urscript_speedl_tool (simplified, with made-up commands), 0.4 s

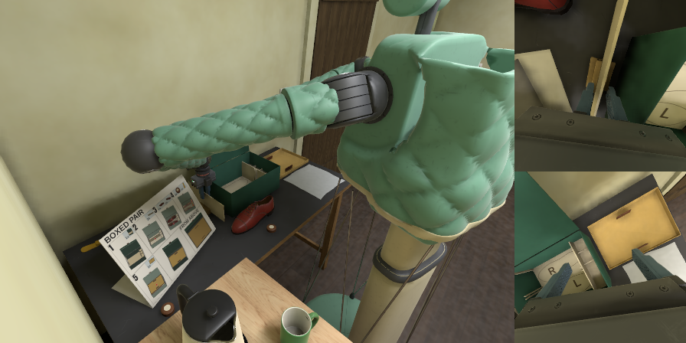R 70 622 1376, -20 92 33, 86 0 51, 110. L -243 816 1076, -1 100 0, 69 0 72, 24. Base. Camera 1707, 1 53 85, 100 -1 0

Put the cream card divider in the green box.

right: speedl(in_tool([0.000, 0.000, 0.000, 0.00, 0.00, 0.00]), a=5)
right: rq_move(0)
left: speedl(in_tool([0.000, 0.000, -0.010, 0.00, 0.00, 0.00]), a=5)
left: rq_move(255)
set_base([0.000, 0.000, 0.000])
